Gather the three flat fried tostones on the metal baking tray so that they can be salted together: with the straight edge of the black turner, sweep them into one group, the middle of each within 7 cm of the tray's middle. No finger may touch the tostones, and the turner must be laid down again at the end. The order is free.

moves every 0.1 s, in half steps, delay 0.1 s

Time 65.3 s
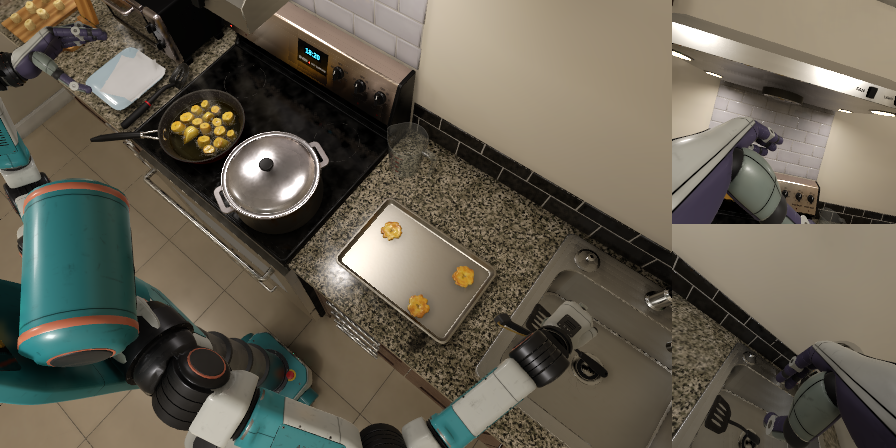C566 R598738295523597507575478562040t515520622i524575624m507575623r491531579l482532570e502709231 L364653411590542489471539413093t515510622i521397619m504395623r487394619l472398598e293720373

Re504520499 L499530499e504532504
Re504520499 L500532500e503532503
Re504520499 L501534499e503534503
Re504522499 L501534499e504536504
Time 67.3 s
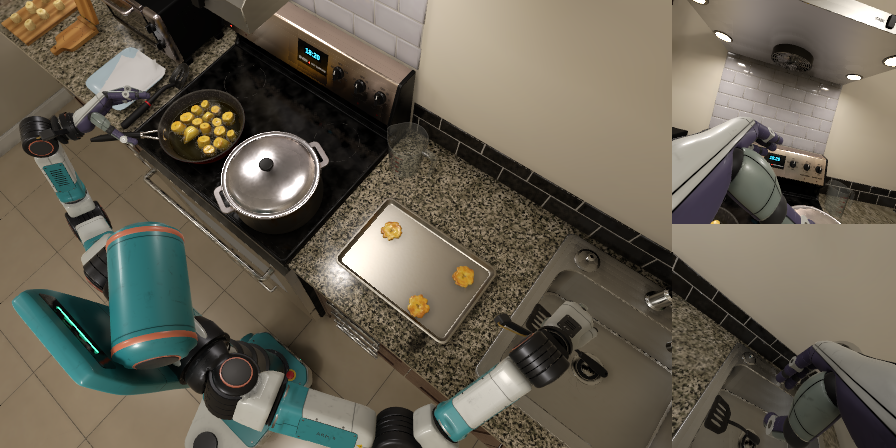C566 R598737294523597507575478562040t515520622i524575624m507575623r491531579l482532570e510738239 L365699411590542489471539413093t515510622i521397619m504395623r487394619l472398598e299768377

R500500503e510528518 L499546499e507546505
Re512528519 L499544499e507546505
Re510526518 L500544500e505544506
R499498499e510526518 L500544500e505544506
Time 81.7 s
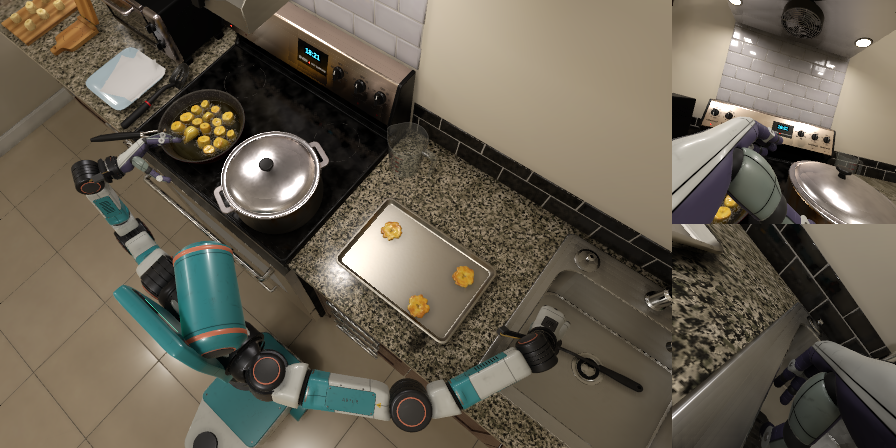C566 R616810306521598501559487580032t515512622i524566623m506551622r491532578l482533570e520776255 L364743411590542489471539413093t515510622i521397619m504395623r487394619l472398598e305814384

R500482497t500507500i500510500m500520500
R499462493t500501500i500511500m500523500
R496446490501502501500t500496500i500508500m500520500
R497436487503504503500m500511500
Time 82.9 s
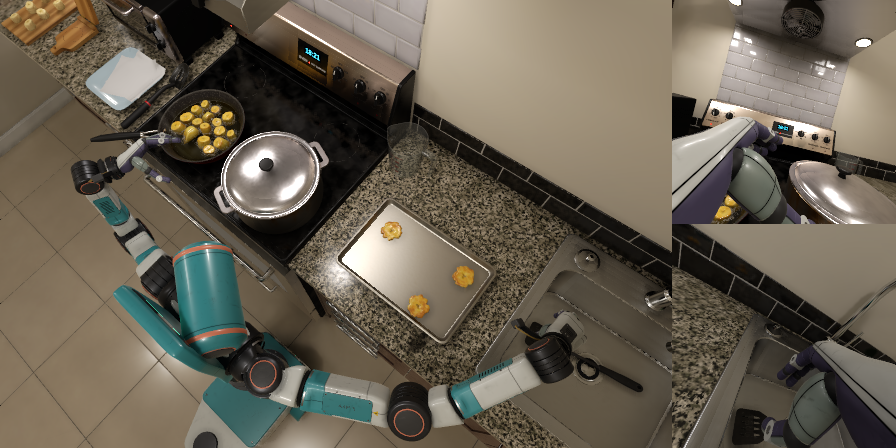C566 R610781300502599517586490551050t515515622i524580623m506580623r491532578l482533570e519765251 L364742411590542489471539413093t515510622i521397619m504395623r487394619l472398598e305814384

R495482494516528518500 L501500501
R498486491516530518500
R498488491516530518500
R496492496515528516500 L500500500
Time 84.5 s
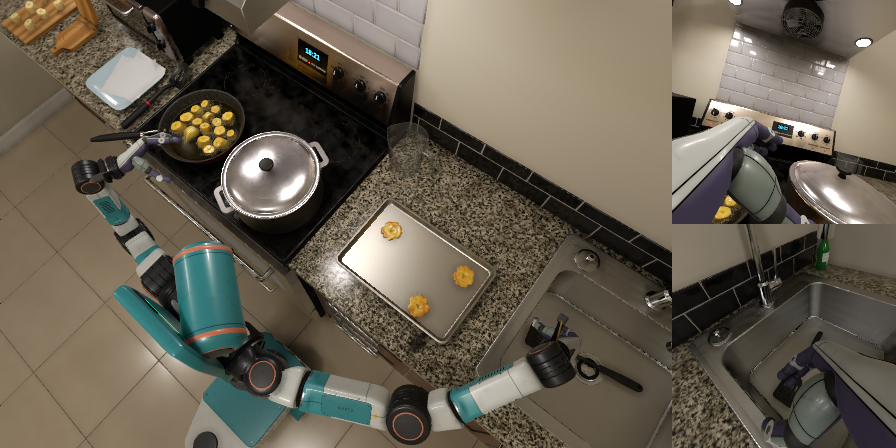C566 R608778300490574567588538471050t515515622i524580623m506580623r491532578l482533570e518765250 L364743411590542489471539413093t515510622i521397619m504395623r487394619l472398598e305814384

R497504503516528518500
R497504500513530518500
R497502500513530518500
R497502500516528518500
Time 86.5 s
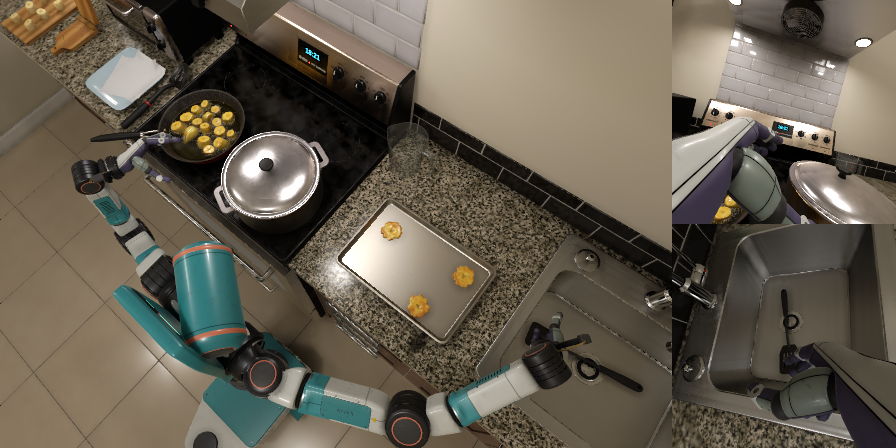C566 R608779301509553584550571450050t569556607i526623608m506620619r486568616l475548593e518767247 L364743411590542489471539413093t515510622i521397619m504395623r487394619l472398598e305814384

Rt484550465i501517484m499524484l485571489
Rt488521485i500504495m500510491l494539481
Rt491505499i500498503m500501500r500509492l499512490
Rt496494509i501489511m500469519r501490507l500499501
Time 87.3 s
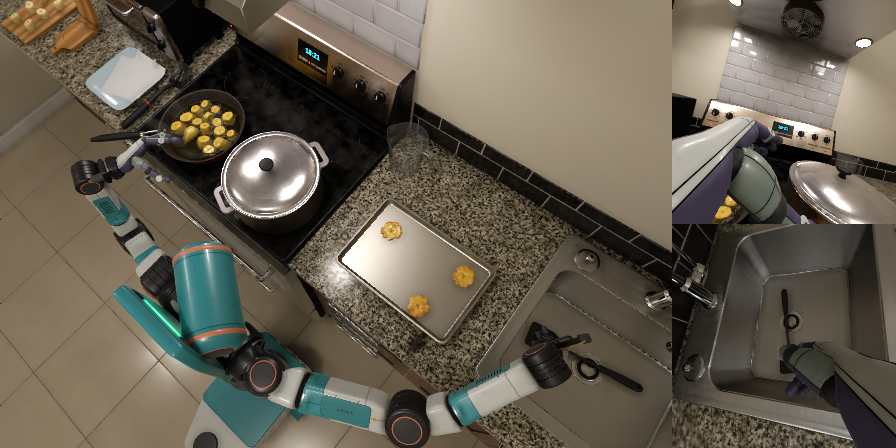C566 R608779301509553584550571450000t540584593i529618612m505538596r490540598l471551597e518767247 L364743411590542489471539413093t515510622i521397619m504395623r487394619l472398598e305814384

Rt492497499i499492504m500492484l509478470
Rt498497501m500497491r501497491l505496489
R499500499t500497502m500498493r500499494l503498493
R500510500t500497502i500499500r500499497l502499496e504520507 L501508501e505508506
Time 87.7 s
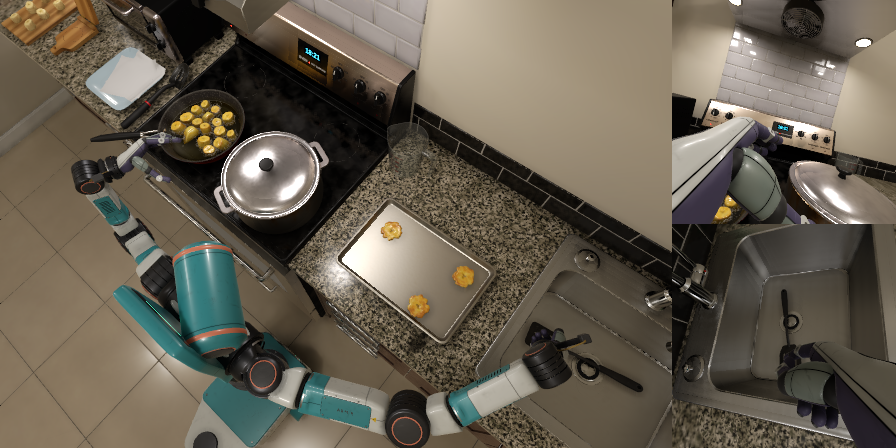C566 R608779301509553584550571450000t533580594i529611615m505529575r492526571l480529567e518767247 L364743411590542489471539413093t515510622i521397619m504395623r487394619l472398598e305814384

R500526503499498501500r500500498e510550520 L501526501500500503500e511524512
R501544504l501500499e513572526 L503540503e512540513
R501544501e511578525 L500540500e512544513
R500532497e510570523 L497532497e509538513
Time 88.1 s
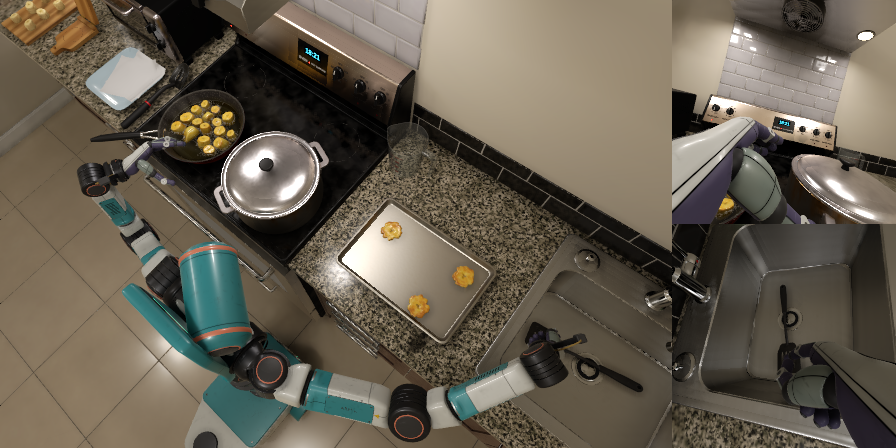C566 R608787301508554584550571450000t533578595i529610615m505529574r492526569l481528565e520781252 L365750412590543489470538413093t515510622i521397619m504395623r487394619l472398598e308822387

R497512497e507550523 L496518496501500499500e508524509
R497500497501502499500e505526517 Le505508506
L497498497
R500500500500500500500
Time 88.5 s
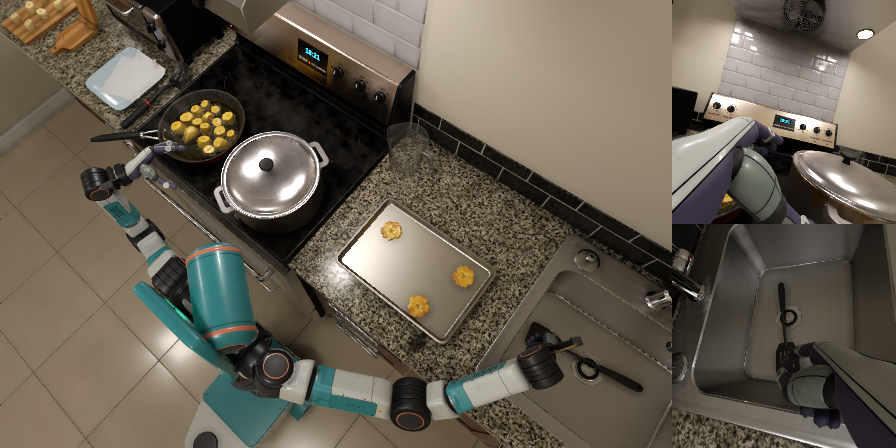C566 R608789301509553584550571450000t533578595i529610615m505529574r492526569l481528565e521788255 L364752411590543489471539413093t515510622i521397619m504395623r487394619l472398598e309824388

hold
hold
hold
R499496499e498484483
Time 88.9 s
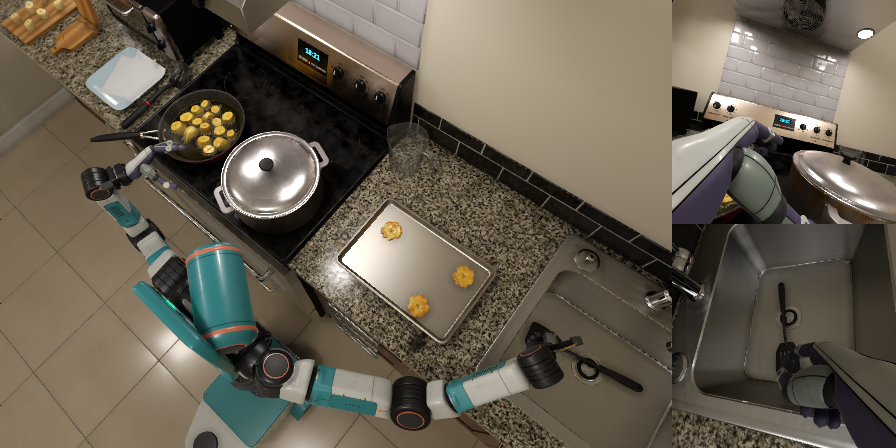C566 R608789301509553584550571450000t533578595i529610615m505529574r492526569l481528565e521787255 L365753411590543489471539413093t515510622i521397619m504395623r487394619l472398598e309825388

Re495478473
R500500500e494480476
Re494480478
Re494480481 L499498499
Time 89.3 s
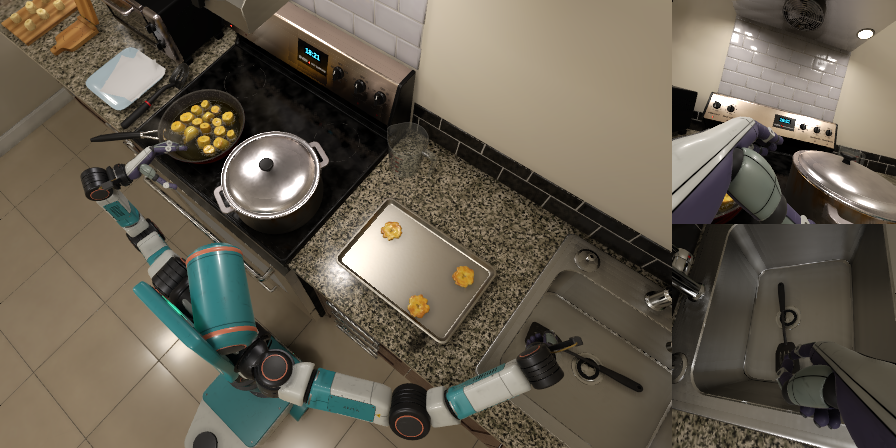C566 R608789301509553584550571450000t533578595i529610615m505529574r492526569l481528565e520783250 L364753411590543489471539413093t515510622i521397619m504395623r487394619l472398598e309824388

R499498499e495480483
Re497476484
Re494480484
R499498496e494480484
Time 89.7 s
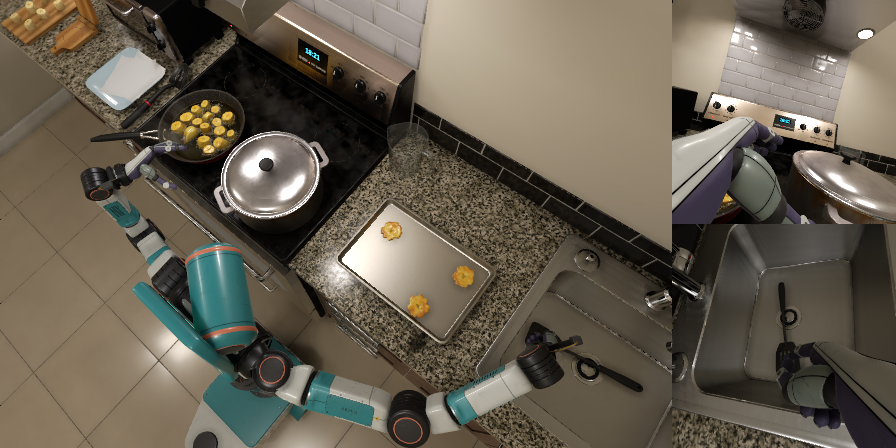C566 R608789301509553584550571450000t533578595i529610615m505529574r492526569l481528565e519778247 L364753411590543489471539413093t515510622i521397619m504395623r487394619l472398598e309824388

Re494484487
Re496482490
hold
Re496482493 Le500502500
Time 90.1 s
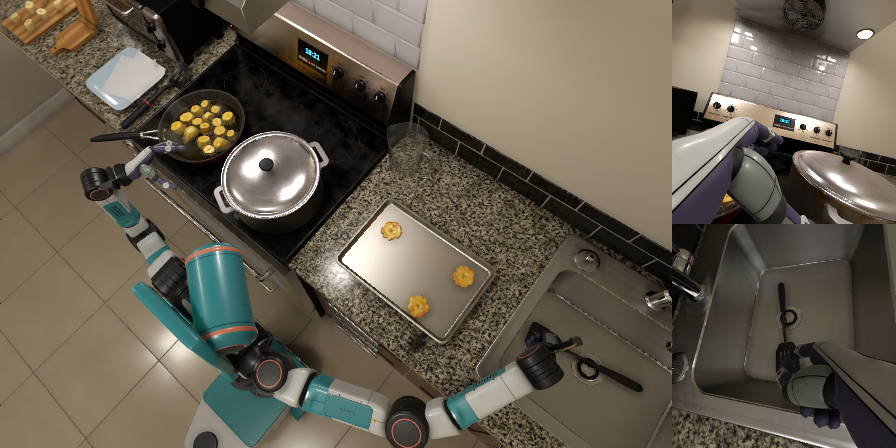C566 R608789301509553584550571450000t533578595i529610615m505529574r492526569l481528565e518775244 L364753411590543489471539413093t515510622i521397619m504395623r487394619l472398598e309825388

R500500500
Re495482491
L500500500
R500500500
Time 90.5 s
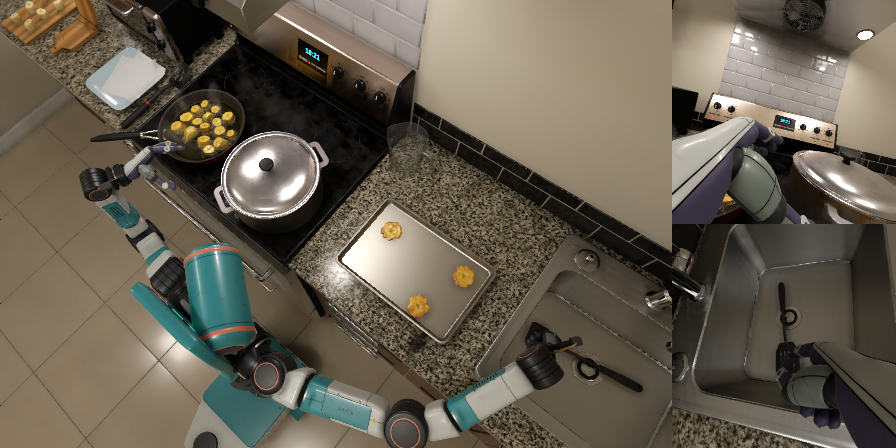C566 R607788301509553584550571450000t533578595i529610615m505529574r492526569l481528565e517771243 L364752411590543489471539413093t515510622i521397619m504395623r487394619l472398598e309824387

R500502500
Re493468493 Le497500503
Re492458494
Re492460494
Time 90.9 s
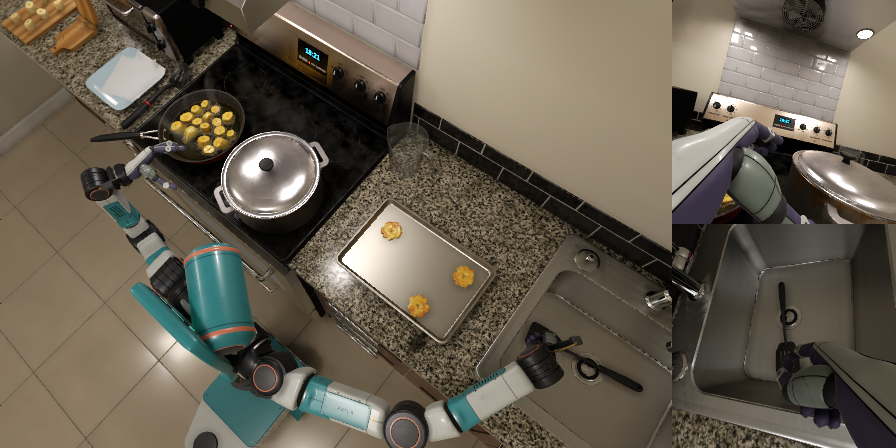C566 R608789302508553584550571450000t533578595i529610615m505529574r492526569l481528565e517767243 L364753411590543489471539413093t515510622i521397619m504395623r487394619l472398598e309825388

Re493472495 L500498500
Re496478498 L499498499
Re494478500
Re493472501
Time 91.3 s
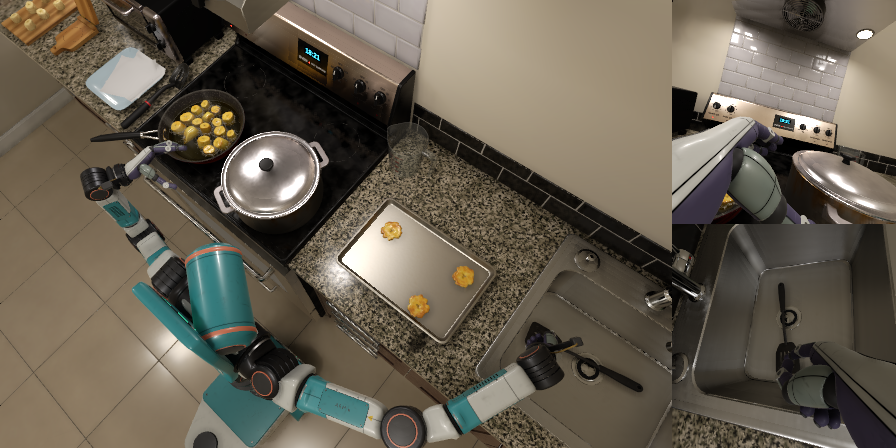C566 R608789301509553584550571450000t533578595i529610615m505529574r492526569l481528565e515762242 L364753411590543489471539413093t515510622i521397619m504395623r487394619l472398598e309824388

Re494476502
hold
hold
hold
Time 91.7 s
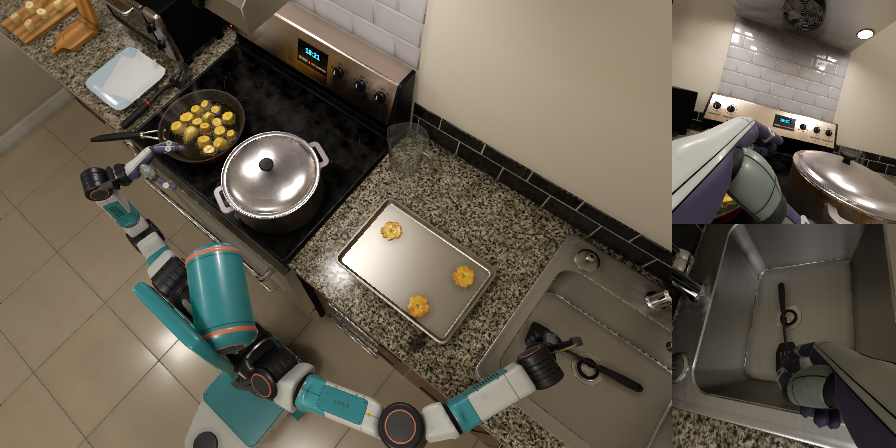C566 R608789301509553584550571450000t533578595i529610615m505529574r492526569l481528565e514758242 L364753411590543489471539413093t515510622i521397619m504395623r487394619l472398598e309825388

R504512502
R508526503
R514540506499498501500
R517546507e516524521
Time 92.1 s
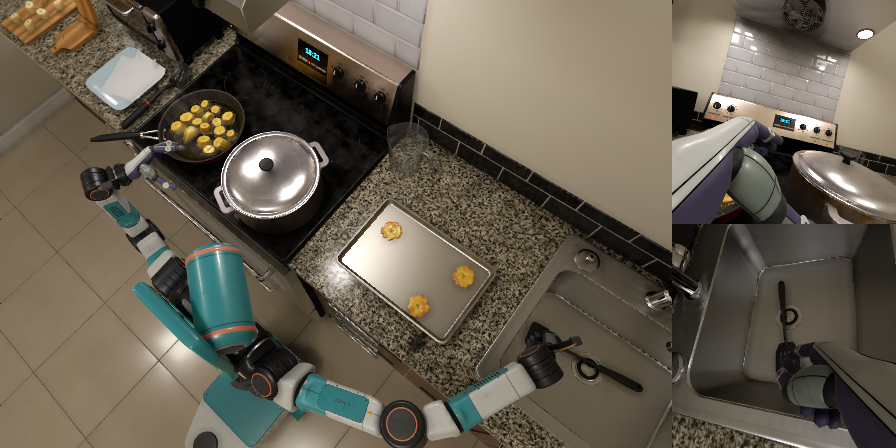C566 R609794302508554584550571450000t533578595i529610615m505529574r492526569l481528565e516760245 L364753411590543489471539413093t515510622i521397619m504395623r487394619l472398598e309825388

R517550507e515530516
R517552504500500503500e514528522
R517548507500498503500e514528528
R517548507
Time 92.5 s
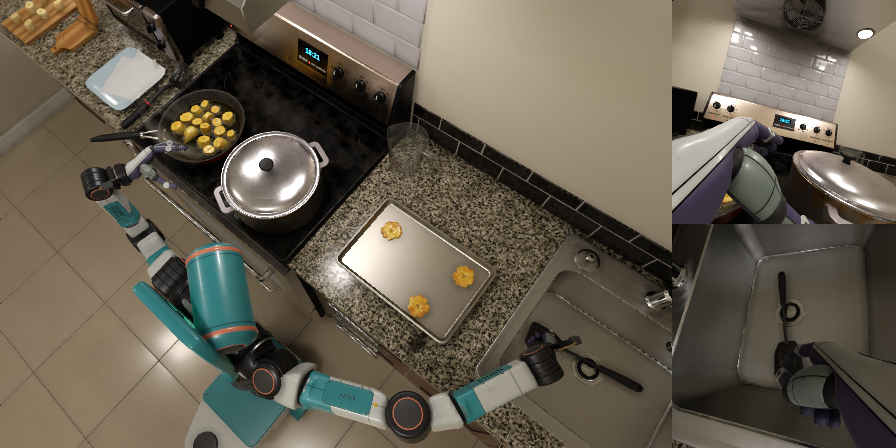C566 R613805303506554584549571450000t533578595i529610615m505529574r492526569l481528565e519766249 L364753411590543489471539413093t515510622i521397619m504395623r487394619l472398598e309824388

R518550508499498501500 L500500500
R518550511
R516550512
R516548509500498503500
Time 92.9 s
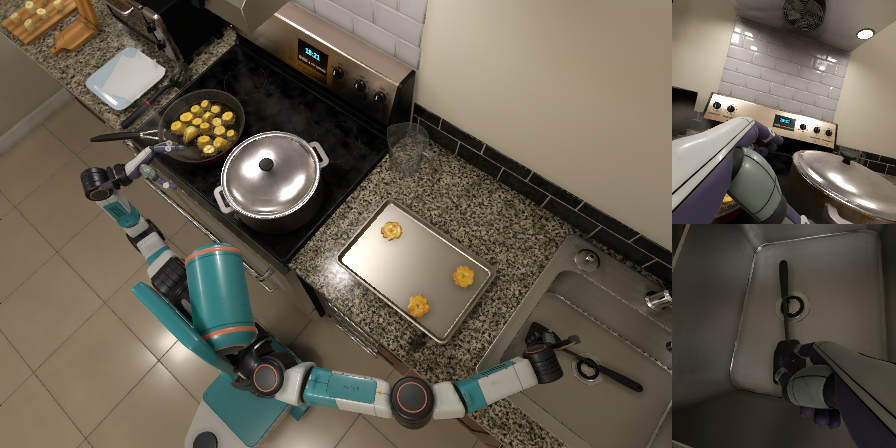C566 R617817305505555584549571450000t533578595i529610615m505529574r492526569l481528565e521772258 L364753411590543489471539413093t515510622i521397619m504395623r487394619l472398598e309825388

R514540506
R510530505
R506514498
hold
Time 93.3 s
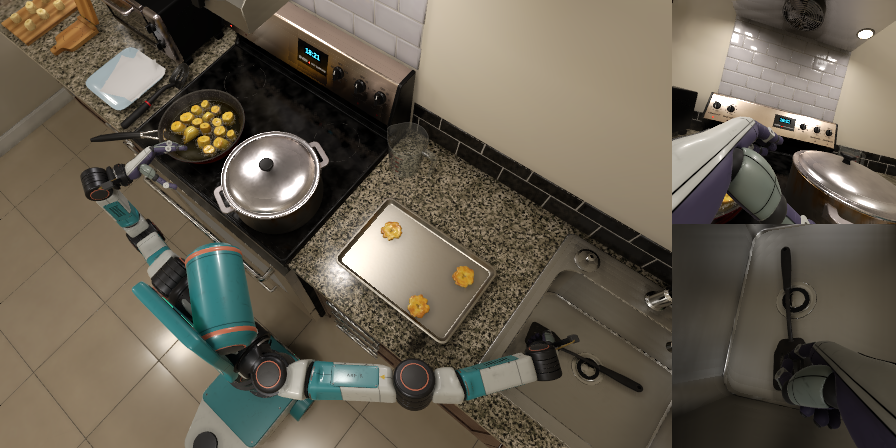C566 R619824306503555584549572451000t533578595i529610615m505529574r492526569l481528565e523777267 L364753411590543489471539413093t515510622i521397619m504395623r487394619l472398598e309825388

hold
hold
R499500499
hold
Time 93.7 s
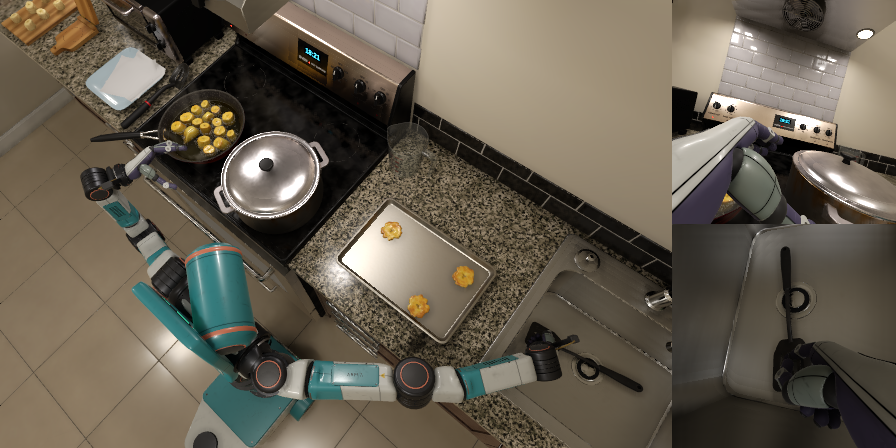C566 R619824306503555584549572451000t533578595i529610615m505529574r492526569l481528565e523777266 L364753411590543489471539413093t515510622i521397619m504395623r487394619l472398598e309825388

hold
R500498500
Re501490507
hold
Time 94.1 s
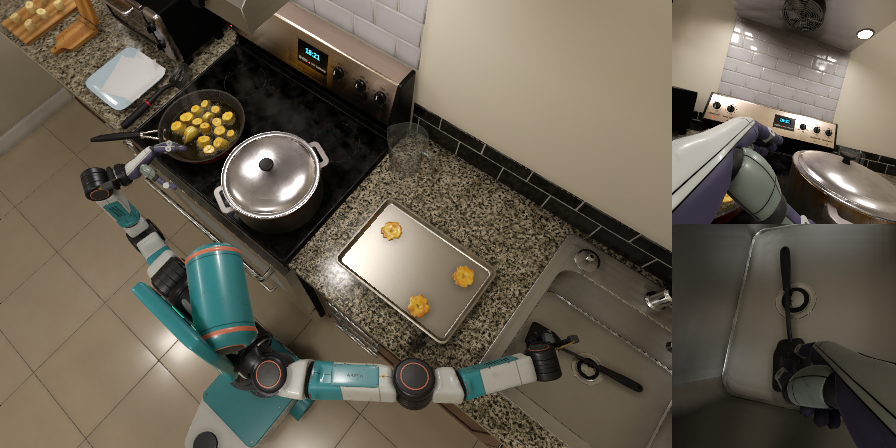C566 R619824306503555584549572451000t533578595i529610615m505529574r492526569l481528565e523776267 L365753411590543489471539413093t515510622i521397619m504395623r487394619l472398598e309825388

hold
Re502492506
hold
hold
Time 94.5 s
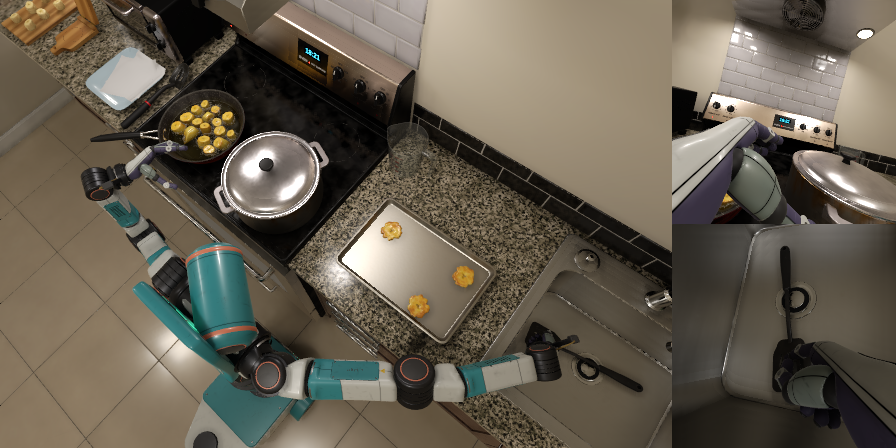C566 R619824307503555583549572451000t533578595i529610615m505529574r492526569l481528565e523775268 L364753411590543489471539413093t515510622i521397619m504395623r487394619l472398598e309825388

hold
L500500500
L501500501
hold
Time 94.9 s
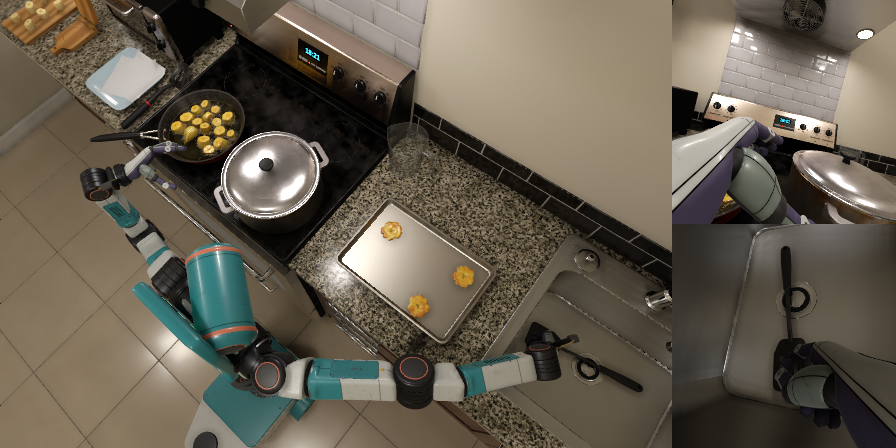C566 R619824306503555584549572451000t533578595i529610615m505529574r492526569l481528565e523775268 L364753411590543489471539413093t515510622i521397619m504395623r487394619l472398598e309825388

hold
R499508499
R499518499497500500500
R499522501
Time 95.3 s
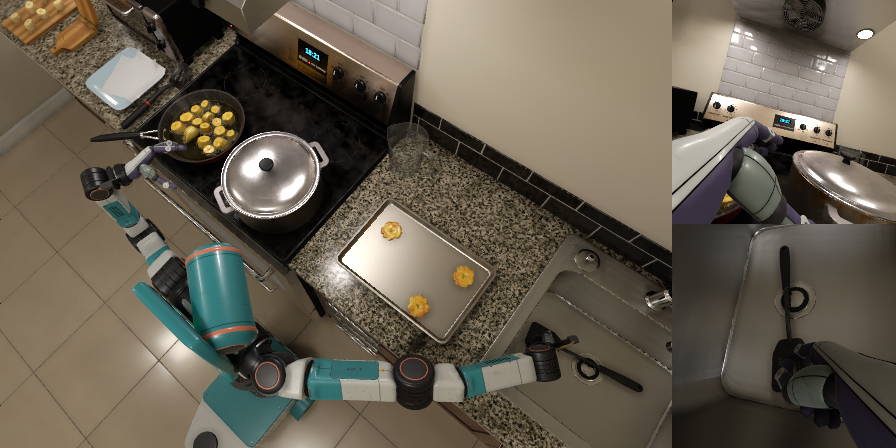C566 R619826306503556583549572450000t533578595i529610615m505529574r492526569l481528565e523775267 L364753411590543489471539413093t515510622i521397619m504395623r487394619l472398598e309825388

R500520503
R500514500
R500510500
R499508499
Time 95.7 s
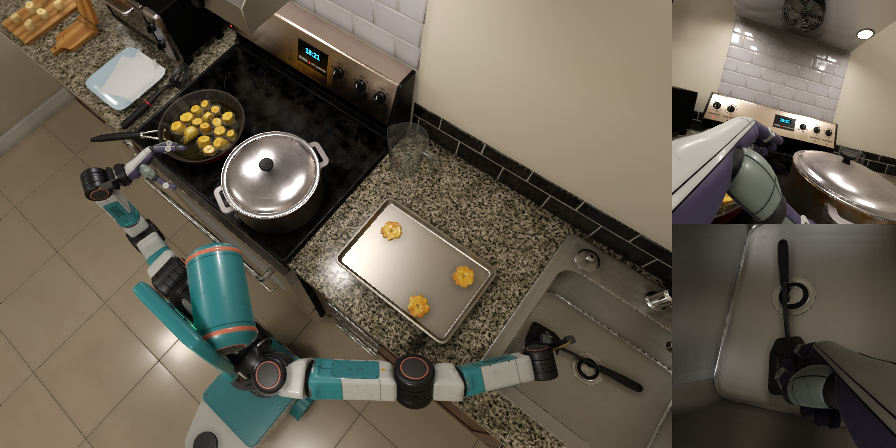C566 R619830306503556583549571450000t533578595i529610615m505529574r492526569l481528565e523777268 L364753411590543489471539413093t515510622i521397619m504395623r487394619l472398598e309825388

R499508499
Ri500499501
hold
Ri499501500
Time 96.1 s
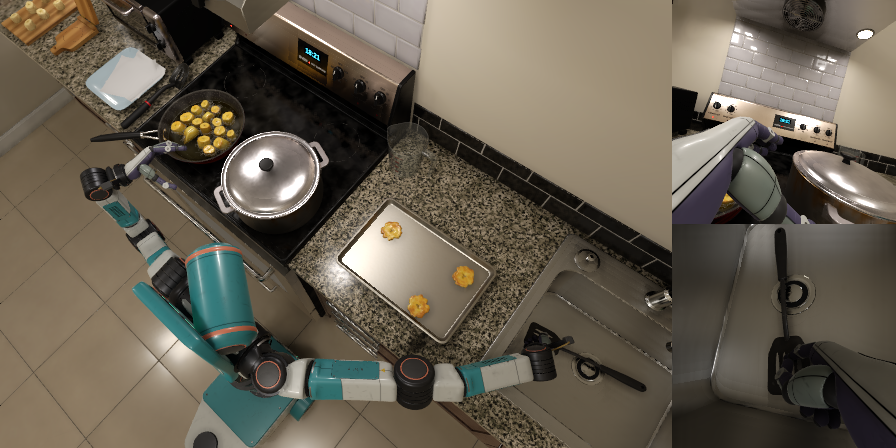C566 R619831306504556583549571450000t533578595i529609616m505529574r492526569l481528565e523778268 L364753411590543489471539413093t515510622i521397619m504395623r487394619l472398598e309825388

Ri499502499
hold
hold
Ri500502499
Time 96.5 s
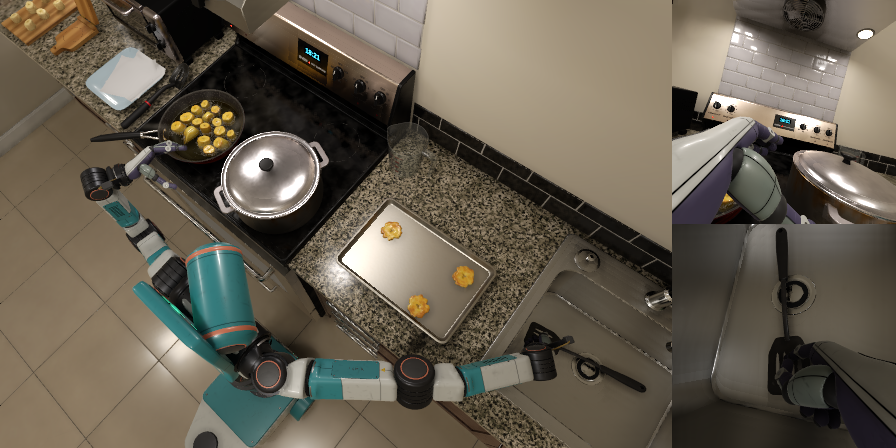C566 R619831306504556583549571450000t533578595i529609616m505529574r492526569l481528565e523778267 L364753411590543489471539413093t515510622i521397619m504395623r487394619l472398598e309825388

R499500499i500503499 L501498499
hold
R500500503
L497500500
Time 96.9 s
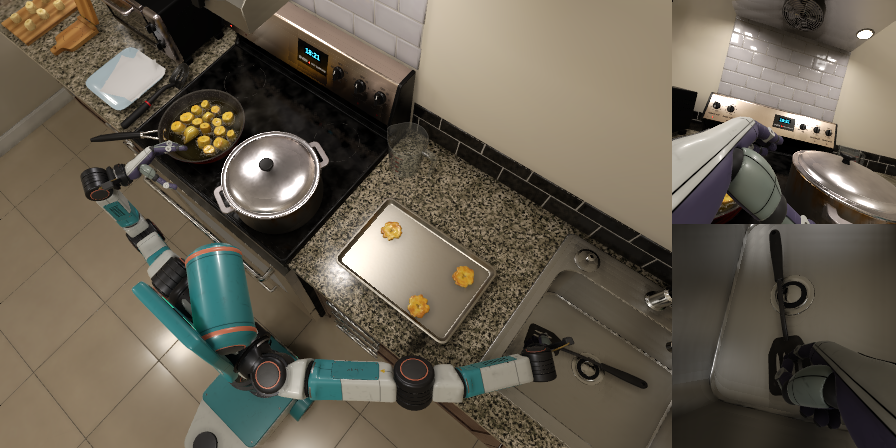C566 R619830306504556583549571450000t533578595i529610616m505529574r492526569l481528565e523778267 L365753411590543489471539413093t515510622i521397619m504395623r487394619l472398598e309824388

R497502503500496500500
R492500499501490499500i499502499
R487500498503486500500 L501498499
R486500496503484500500
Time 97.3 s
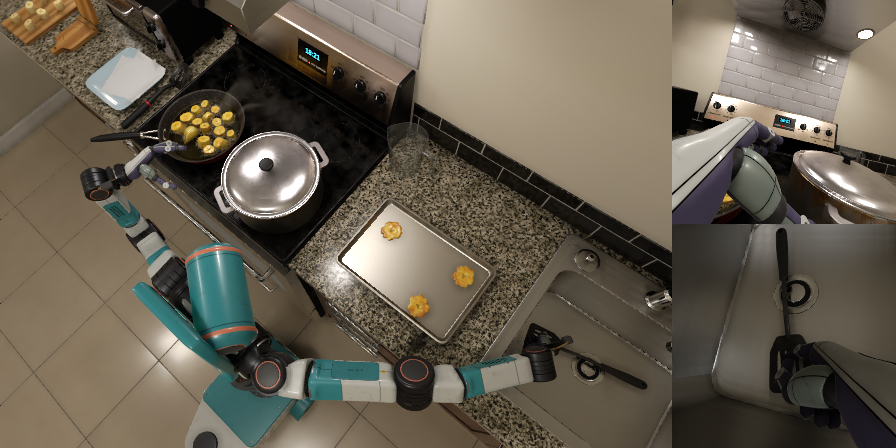C566 R618830306499556583553571453000t533578595i530612615m505529574r492526569l481528565e523778266 L364753411590543489471539413093t515510622i521397619m504395623r487394619l472398598e309825388

R486500496501484499500i498500500
R486500496501484499500e501510489
R486500499503484500500i498499501e502516496
R489500499503486500500e501512501
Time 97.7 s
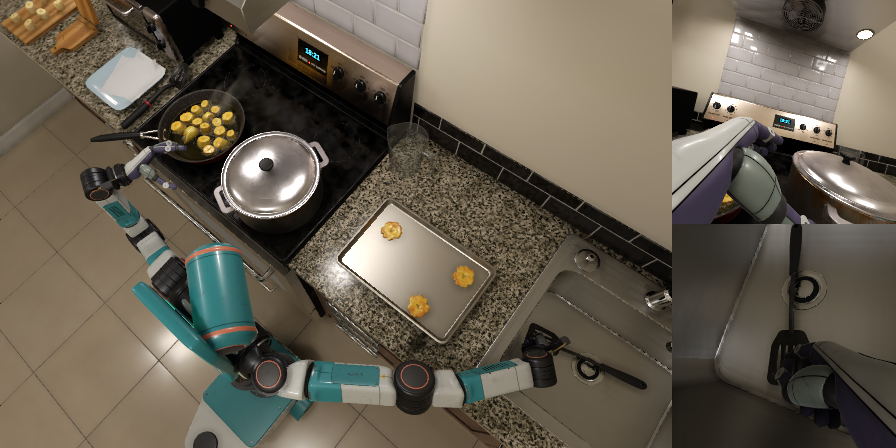C566 R615830306489555583559571461000t533578595i529612615m505529574r492526569l481528565e523779264 L364753411590543489471539413093t515510622i521397619m504395623r487394619l472398598e309824388

R495500507501492499500e500508506
R502500511501498499500i500501499e499508508
R505500512501502499500i500501499e499508508
R508500512504504499500e498506507
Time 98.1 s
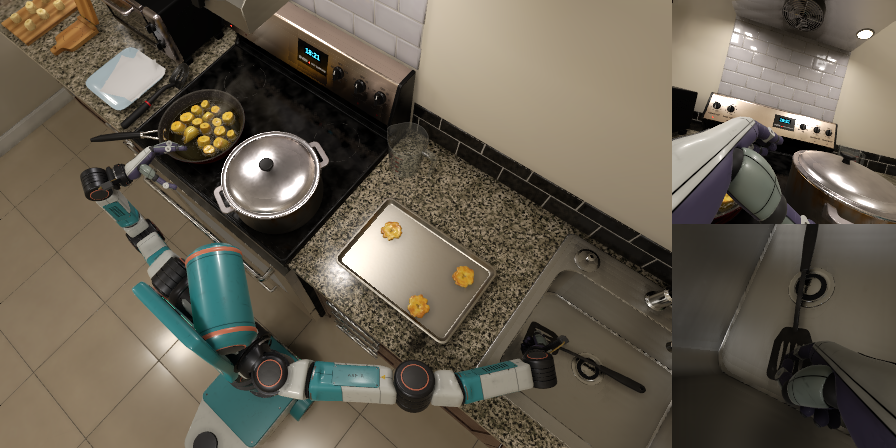C566 R615831307488554583561570463000t533578595i528611615m505529574r492526569l481528565e523781266 L364753411590543489471539413093t515510622i521397619m504395623r487394619l472398598e309825388

R508500512504506499500i500499500e499504508
R508500509503506497500e501502507
R504498504e500502506 L499498499
Ri500499500e501502501
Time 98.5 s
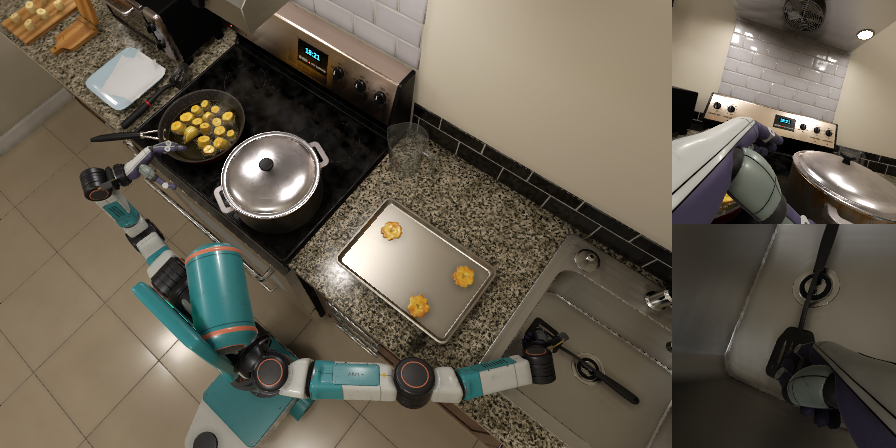C566 R616830310491552585561570463000t533578595i529609616m505529574r492526569l481528565e523782267 L364752411590543489471539413093t515510622i521397619m504395623r487394619l472398598e309824388

Ri500501500
Ri500501500
R499498499
hold
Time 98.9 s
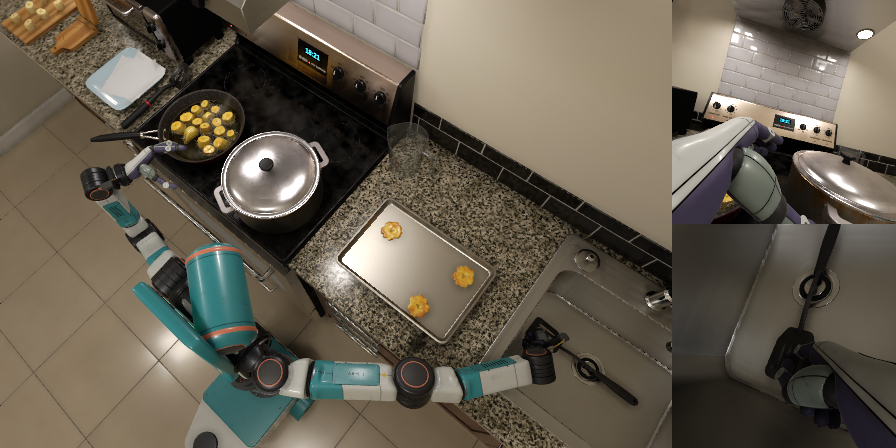C566 R616830309491552585561570463000t533578595i529609616m505529574r492526569l481528565e523782267 L364752411590543489471539413093t515510622i521397619m504395623r487394619l472398598e308824388

hold
Ri500502499 L499500499
L497500497
hold
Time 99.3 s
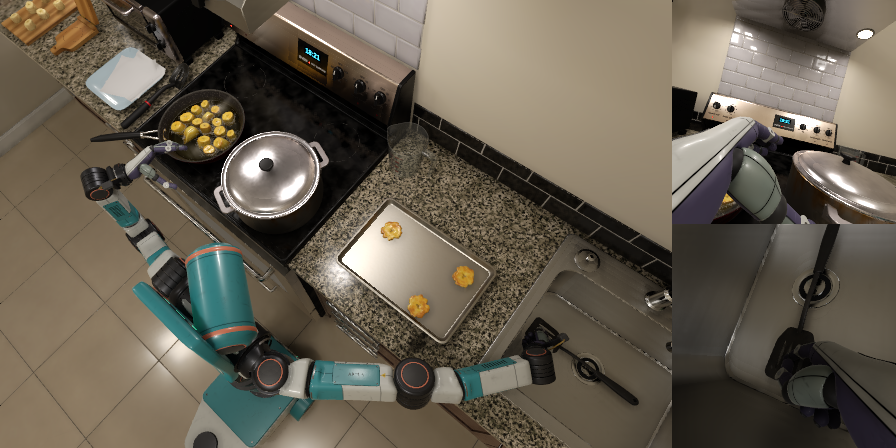C566 R616831309491552585561570463000t533578595i529609616m505529574r492526569l481528565e523782267 L364753411590543489471539413093t515510622i521397619m504395623r487394619l472398598e309824388

hold
Re502492509
Ri499502500
hold
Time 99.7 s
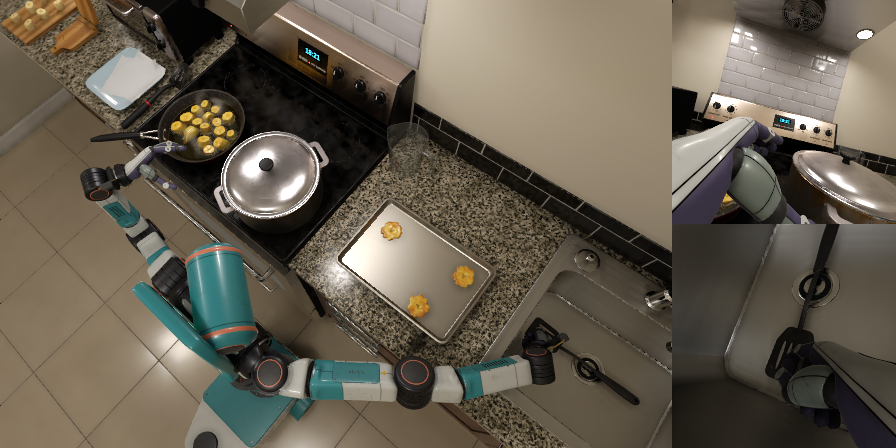C566 R616830310491552585561570463000t533578595i529610616m505529574r492526569l481528565e523780268 L364753411590543489471539413093t515510622i521397619m504395623r487394619l472398598e309824388

L500500500
R499498499i500502499
R500498500
R501500504
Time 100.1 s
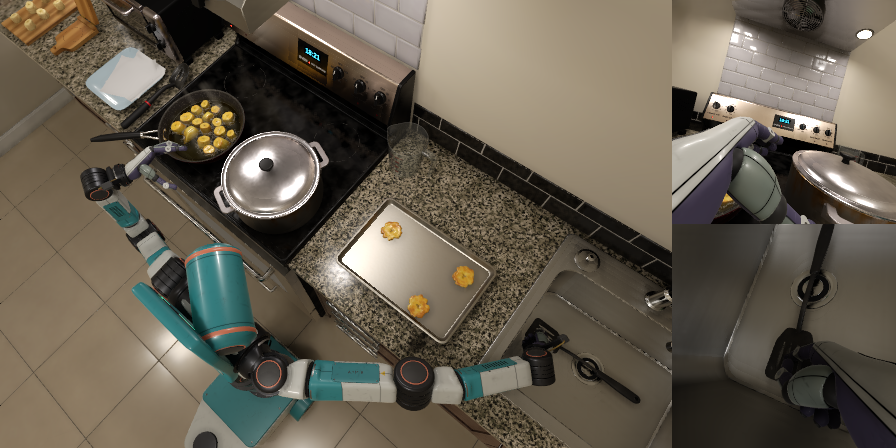C566 R616830309492552585561570463000t533578595i529611616m505529574r492526569l481528565e523780267 L364753411590543489471539413093t515510622i521397619m504395623r487394619l472398598e309825388

Ri500502499
R499500501i500502499
Ri500502499
R500498500500504500500i500502499
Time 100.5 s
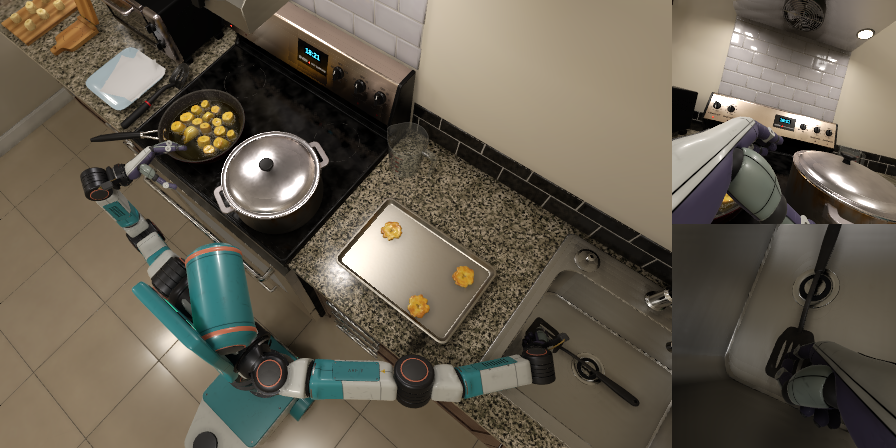C566 R616831310491552585561570463000t533578595i529612615m505529574r492526569l481528565e523781268 L364753411590543489471539413093t515510622i521397619m504395623r487394619l472398598e309825388

R503494497499510501500
R508492491499516501500
R512492489499520501500
R515494490500522503500i499501499e502500496
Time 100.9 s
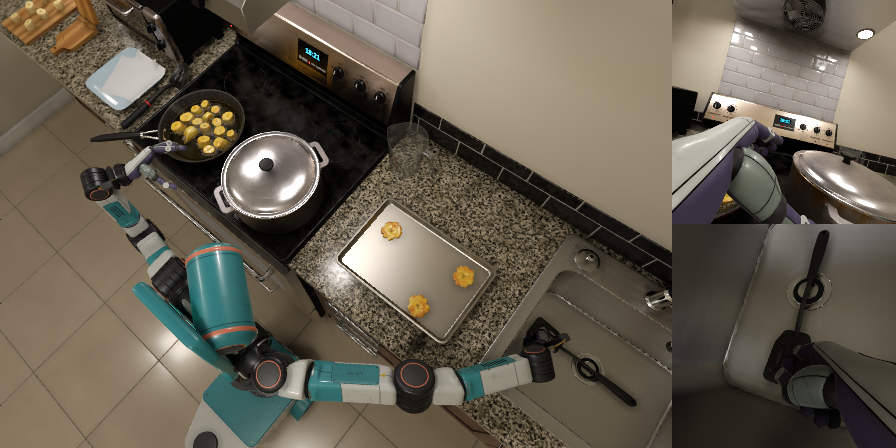C566 R618829308500553585556570456000t533578595i529614614m505529574r492526569l481528565e523778264 L364753411590543489471539413093t515510622i521397619m504395623r487394619l472398598e309825388

R519496491500522503500i500498501e499508508
R516502491499518501500i500497501
R509504495499510501500i500497501
R504506496500506500500 L499498499
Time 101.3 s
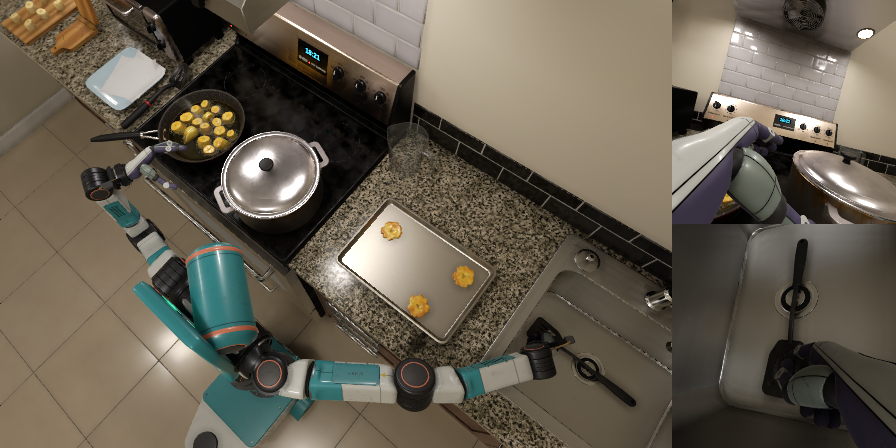C566 R622829307510554584548571449000t533578595i529611615m505529574r492526569l481528565e523779267 L364753411590543489471539413093t515510622i521397619m504395623r487394619l472398598e309825388

R503512497
R500510497500500500500
R494506500499494501500
R491502502499490501500
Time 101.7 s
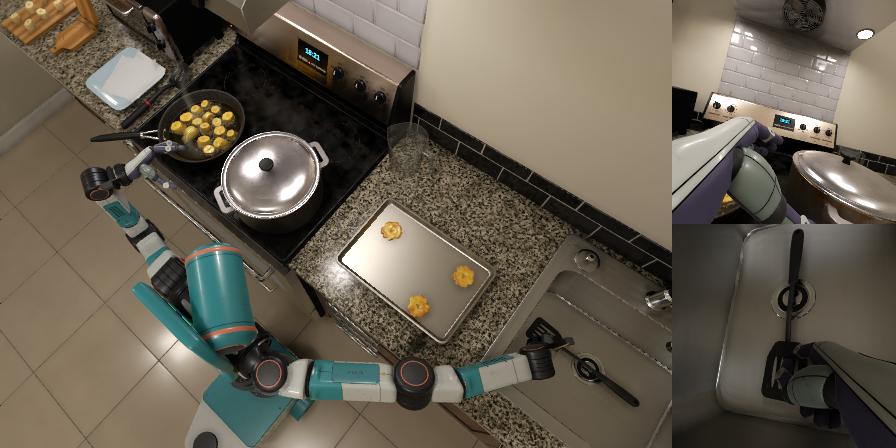C566 R622831307510554583549570448000t533578595i530609616m505529574r492526569l481528565e523780267 L364753411590543489471539413093t515510622i521397619m504395623r487394619l472398598e309824388

R487502503500490500500
R486504505500490500500i498501500
R485502508499488501500 L497498497
R487502509499488501500i497501500
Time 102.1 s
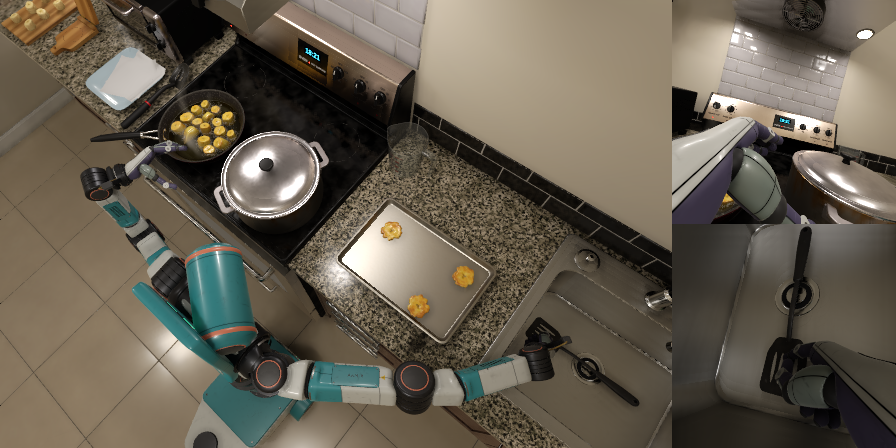C566 R620831307504555583553569451000t533578595i531610616m505529574r492526569l481528565e523779265 L364753411590543489471539413093t515510622i521397619m504395623r487394619l472398598e309825388

R487504506500488500500
R489504502500492500500i496501500
hold
hold
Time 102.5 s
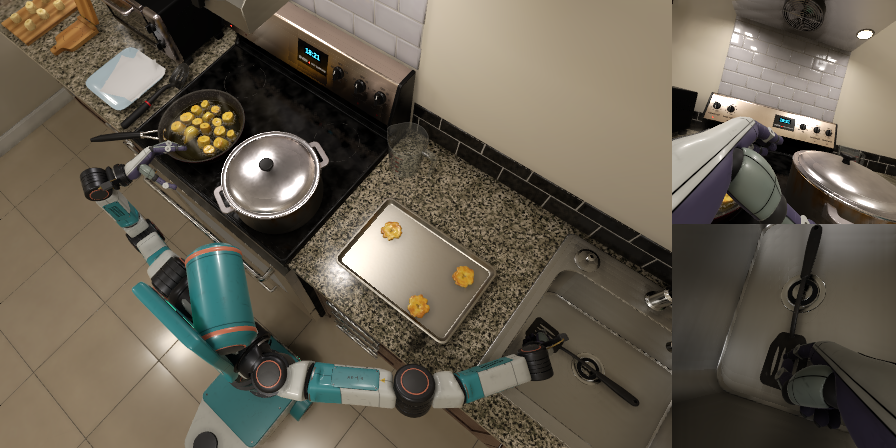C566 R618831308501556583557568454000t533578595i530611616m505529574r492526569l481528565e522779262 L364753411590543489471539413093t515510622i521397619m504395623r487394619l472398598e309824388

Ri496500500
hold
R499500501i496501499
R500492503501504504500
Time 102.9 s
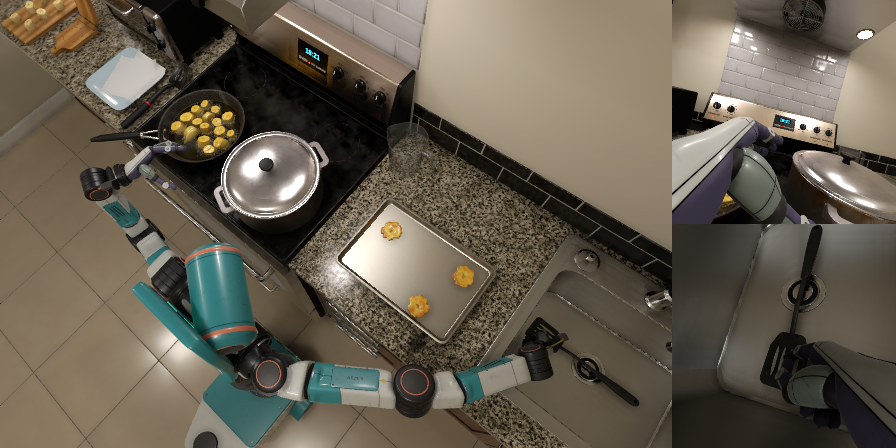C566 R618831308501556583556568454000t533578595i529610616m505529574r492526569l481528565e523779263 L364753411590543489471539413093t515510622i521397619m504395623r487394619l472398598e309824388

R503488500501510504500
R507490499500514503500
R510494496499518501500i499500500
R510500499499518501500i502500500 L501500501
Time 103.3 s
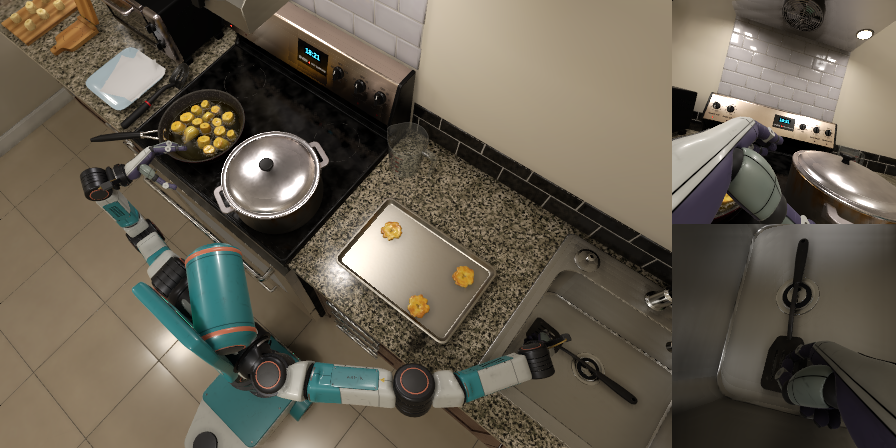C566 R620829307508556582550569448000t533578595i526611615m505529574r492526569l481528565e522777263 L364752411590543489470539413093t515510622i521397619m504395623r487394619l472398598e309824388

R507504502500512500500
R504506502i502500500 L499500499
R501508501500502500500
R503506503500502500500i501499501
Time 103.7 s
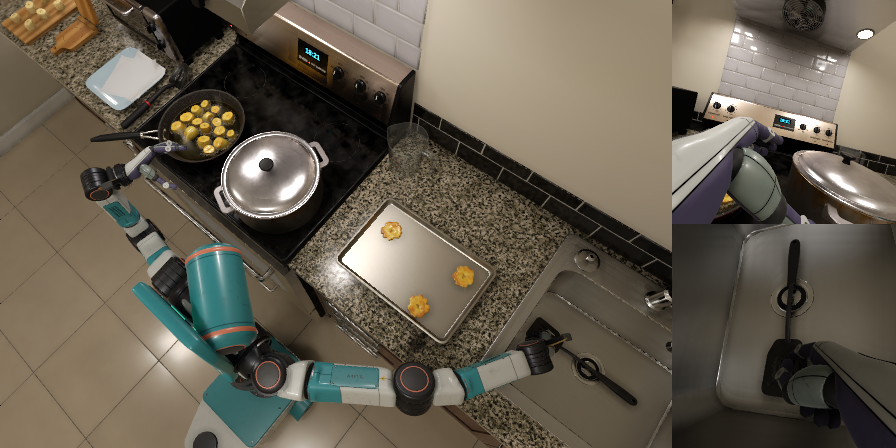C566 R621831308513556582547569445000t533578595i529610615m505529574r492526569l481528565e523777264 L364753411590543489471539413093t515510622i521397619m504395623r487394619l472398598e309825388

R505502506501502499500
R507500507503502497500
R507500505503504497500i500501500
R507502505503504497500
